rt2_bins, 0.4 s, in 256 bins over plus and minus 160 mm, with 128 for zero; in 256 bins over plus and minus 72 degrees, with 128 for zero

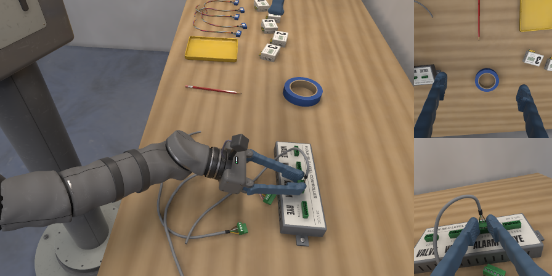R 730 118 910, 88 42 -24, 43 -90 -1, 14. L 531 431 1139, 0 0 -100, -19 98 0, 124. Camera 759 -313 1443, -34 60 -72, 86 51 1

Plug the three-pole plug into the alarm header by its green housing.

0 129 129 126 128 128 128 255 128 128 128 128 128 128 0
